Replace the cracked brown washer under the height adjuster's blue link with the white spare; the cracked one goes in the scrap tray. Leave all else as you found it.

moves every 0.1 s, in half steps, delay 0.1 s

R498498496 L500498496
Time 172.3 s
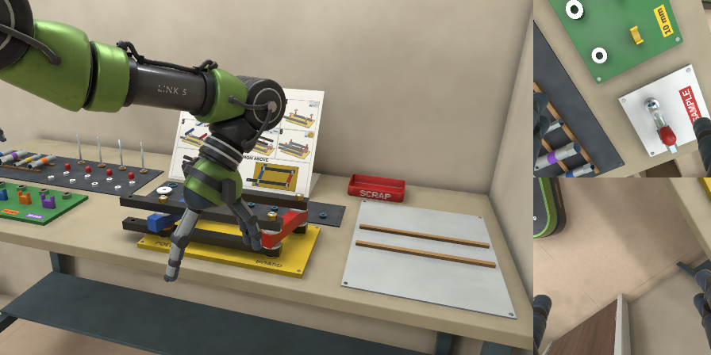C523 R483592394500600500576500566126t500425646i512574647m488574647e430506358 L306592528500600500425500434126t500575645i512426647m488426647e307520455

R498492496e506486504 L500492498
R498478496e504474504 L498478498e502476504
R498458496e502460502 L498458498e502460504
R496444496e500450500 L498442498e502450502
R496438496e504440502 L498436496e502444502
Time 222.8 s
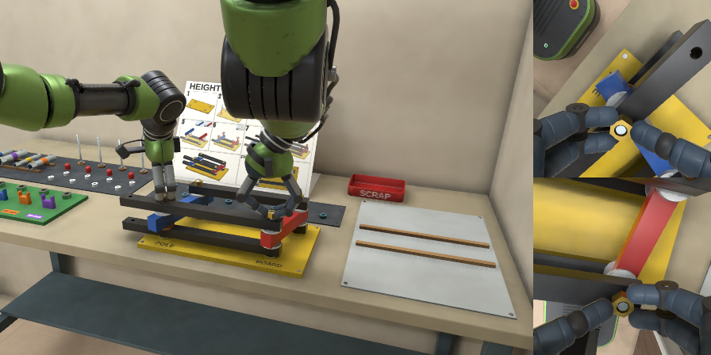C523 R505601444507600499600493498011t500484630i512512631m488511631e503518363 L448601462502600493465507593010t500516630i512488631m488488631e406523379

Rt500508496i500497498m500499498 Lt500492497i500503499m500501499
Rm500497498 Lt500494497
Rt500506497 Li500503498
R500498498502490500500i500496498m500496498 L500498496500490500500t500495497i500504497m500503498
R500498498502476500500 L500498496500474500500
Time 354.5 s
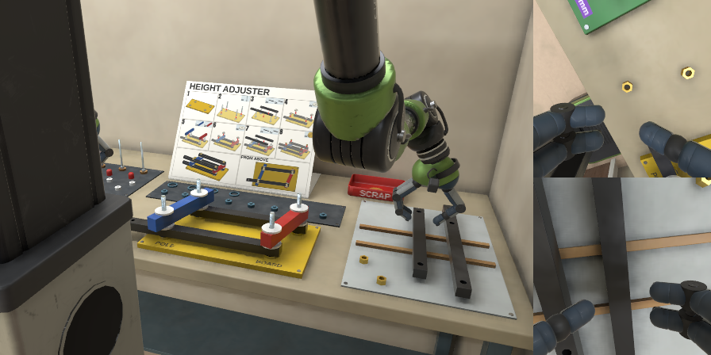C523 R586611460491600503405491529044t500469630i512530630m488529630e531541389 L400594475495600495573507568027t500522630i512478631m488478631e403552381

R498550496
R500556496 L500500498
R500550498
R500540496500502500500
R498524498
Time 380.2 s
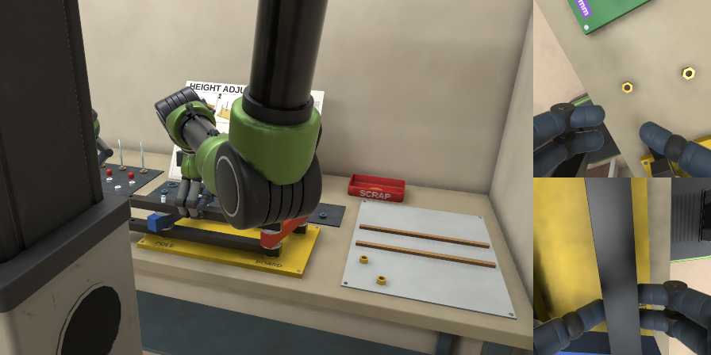C523 R467607456498600491471491405020t500481629i512518630m488518630e501550366 L400595475495600495573507567027t500522630i512478631m488478631e403552381

Rt500498500i500502500m500502500
Rt500497500i500503500m500503500
Rt500496500i500504500m500504500
Rt500492500i500507500m500508500
R500498498t500494500
hold
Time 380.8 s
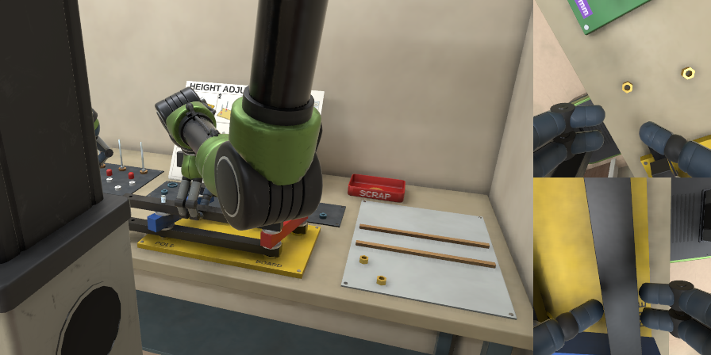C523 R467607456498600491471491405031t500475630i512523630m488523630e502550366 L400595475495600495573507567027t500522630i512478631m488478631e403552381

Ri500502500
R500494498
R500476498i500501500
R502452498t500504500i500496500m500496500
R508432497500502500500t500505500i500495500m500495500
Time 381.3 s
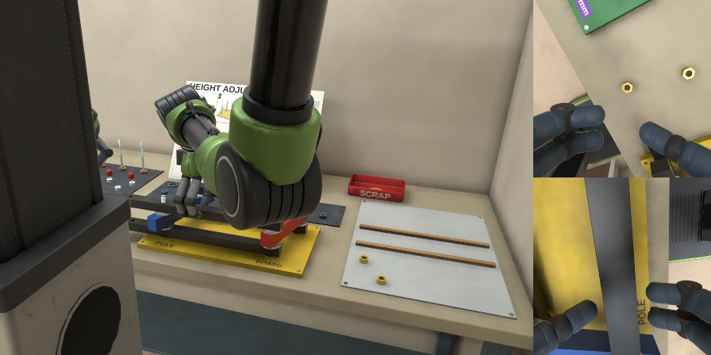C523 R467605456498600491471490405039t500471630i512527630m488528630e501550366 L400595475495600495573507568027t500522630i512478631m488478631e403552381

R518424495500504500500t500505500m500495500
R541438491500508500500t500502499i500499500m500499500
R569458487500512500500t500506498i500496499m500496499
R597480483500518500500t500502499i500498500m500498500
R618492480502520500500t500505498i500496499m500496499
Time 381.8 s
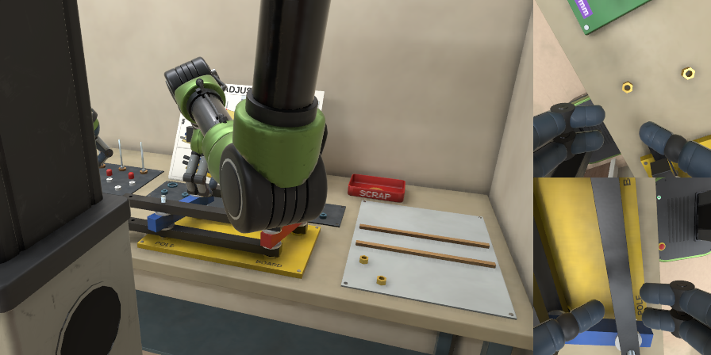C523 R474593454497600491467491406026t500479628i512521630m488522630e503550365 L400595475495600495573507567027t500522630i512478631m488478631e403552381

R630498477502524500500t500498502i500501501m500500501
R634500475502524498500t500498502
R636502475500524498500
R636502475500524498500i500501500m500501500
R636502475500524498500t500499500
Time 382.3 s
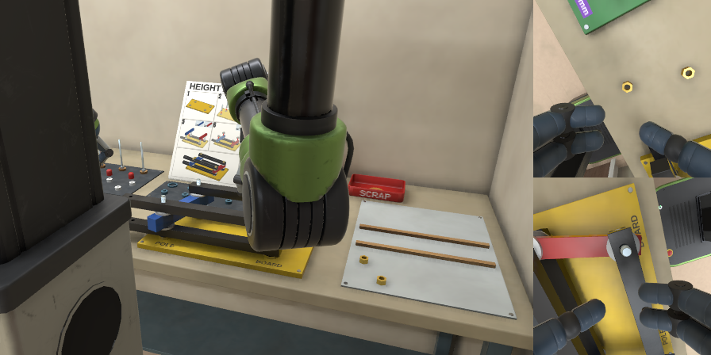C523 R501593450495600493452491413027t500478630i512521631m488521631e508552356 L400595475495600495573507568027t500522630i512478631m488478631e403552381

R636502477502524498500 L500502498
R636502477502524498500 L500516498
R636504477502524496500 L500536498
R636506475500526496500 L500560498
R632514477500524496500 L500576498
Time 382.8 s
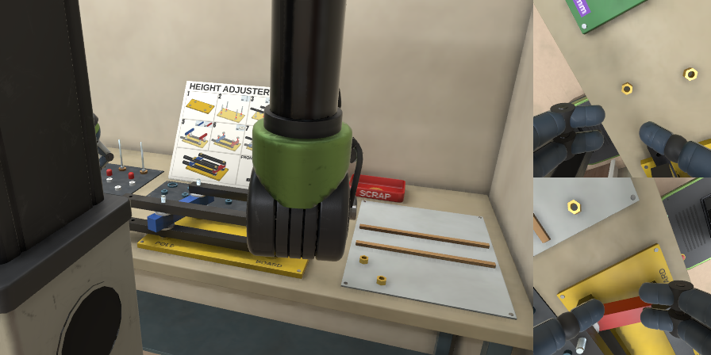C523 R526594447494600494439492421028t500477630i512522631m488522631e510552351 L400597475495600495573507567027t500522630i512478631m488478631e404552381

R622536478500522498500 L500582498
R606560481500518498500 L500578498502502500500
R577582487500514498500 L500564498
R549592491 L500548498
R525584494 L500530498
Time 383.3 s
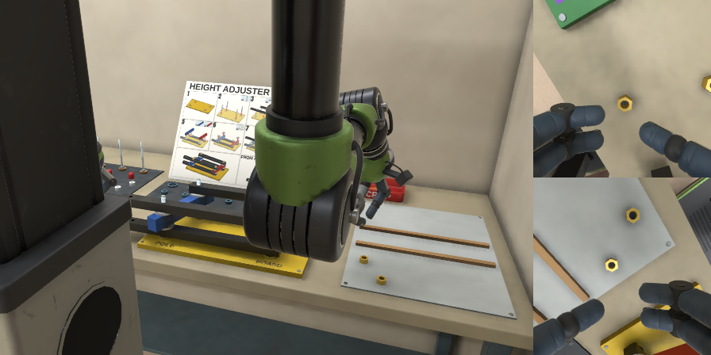C523 R551604443494600495427492432028t500477630i512522631m488522631e510552353 L400614475495600495574507567027t500522630i512478631m488478631e404552380

R510566497502502498500
R502540498
R498520498
hold
hold
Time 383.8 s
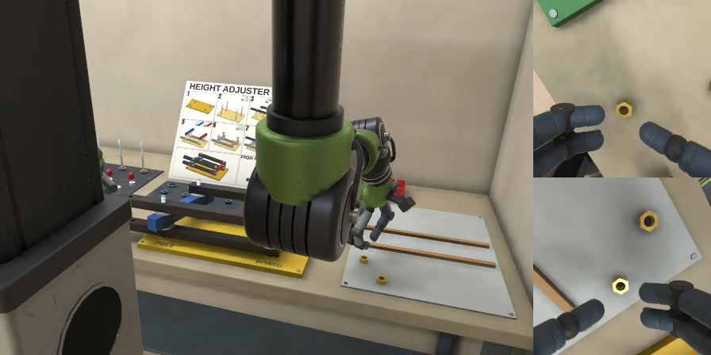C523 R553615443495600495426493433028t500477630i512522631m488522631e511552353 L400616475495600496574507567027t500522630i512478631m488478631e404552380

hold
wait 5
R498514500500498500500 L500514498500498500500
R498530500 L500528496500496500500
R498542500500496500500 L502540496498496500500
R498544498 L502542496
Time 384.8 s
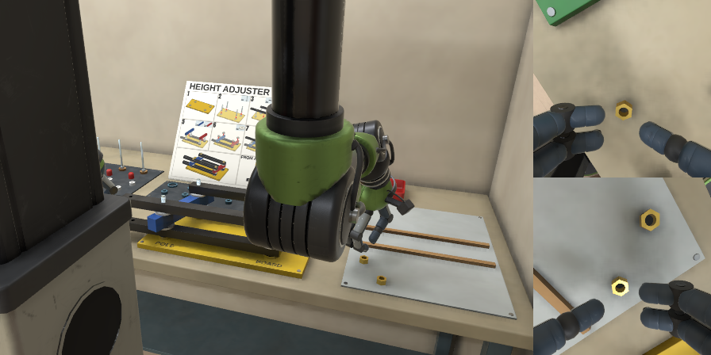C523 R553617443495600496427493432028t500477630i512522631m488522631e511552353 L400618475495600496573507568027t500522630i512478631m488478631e404552381

R500540498 L500538498500498500500
R500532498500498500500 L500532498
R500520498 L498520498
hold
hold
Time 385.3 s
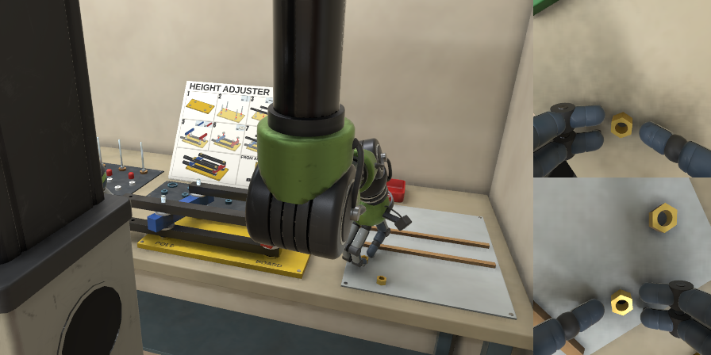C523 R553625443495600495428493431028t500477630i512522631m488522631e511552354 L401626475495600495572507569027t500522630i512478631m488478631e403552382

R498502498t500504500i500496500m500496500 Lt500496500i500504500m500504500
Rt500505500i500495500m500495500 Lt500495500i500505500m500505500
Rt500505500i500495500m500495500 Lt500495500i500505500m500505500
Rt500505500i500495500m500495500 L500500498t500495500i500505500m500505500
R500500498t500505500i500495500m500495500 Lt500495500i500505500m500505500
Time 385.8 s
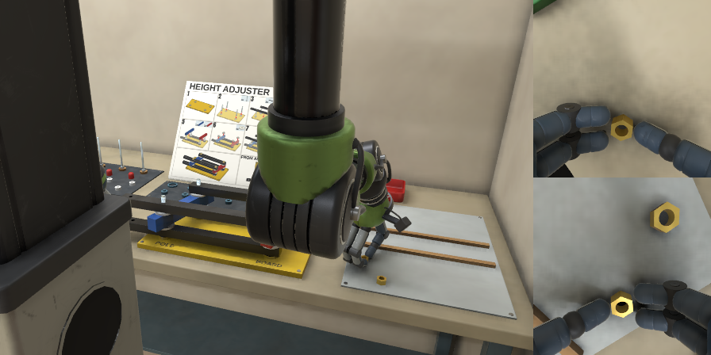C523 R553625443495600495428493431018t500482629i512517631m488517631e511552354 L400626475495600495572507569017t500518629i512483631m488483631e403552382

Rt500504500i500495500m500495500 Lt500495500i500505500m500505500
Rt500504501i500495500m500495500 Lt500495500i500505500m500505500
Rt500500501i500499500m500499500 Lt500500501i500501500m500501500
Rt500502499i500499499m500499499 L500500498t500498499i500501499m500501499
Rt500504497i500497498m500497498 Lt500496497i500502498m500503498
Rt500505496i500496497m500496497 Lt500495496i500504497m500504497
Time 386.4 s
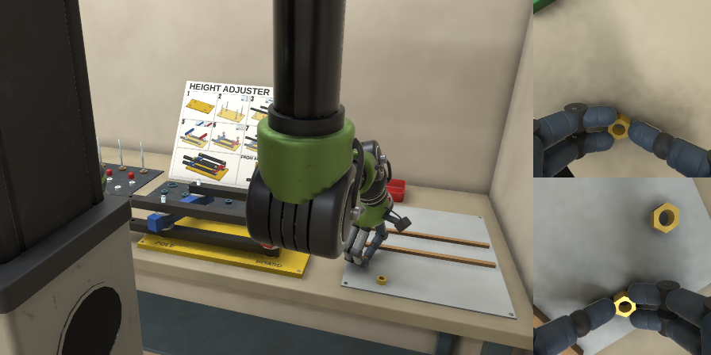C523 R553625443495600495428493431010t500486629i512513631m488513631e511552354 L401626475495600495572507569009t500513630i512487631m488487631e403552382

Rt500504497
Rt500505498i500496498m500496498 Lm500505498
hold
Lt500496499i500504499
hold
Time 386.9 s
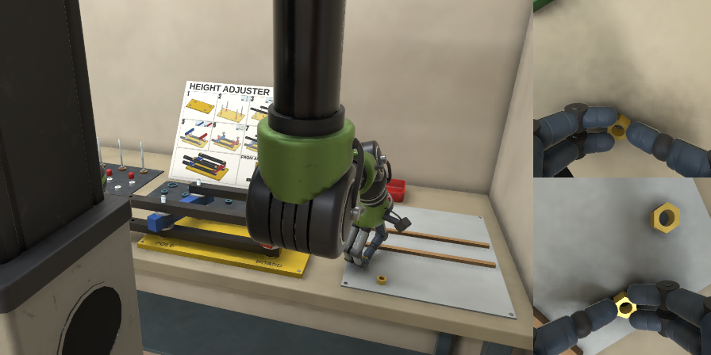C523 R553625443495600495428493431008t500488628i512513630m488512630e511552354 L401626475495600495572507569007t500512628i512487630m488487631e403552382

hold
R500494498 L500496498
R500484498e500484502 L500484498e500486502
R500466498e500468502 L500468498e500468502
R500448498e500452502 L500448498e500452500
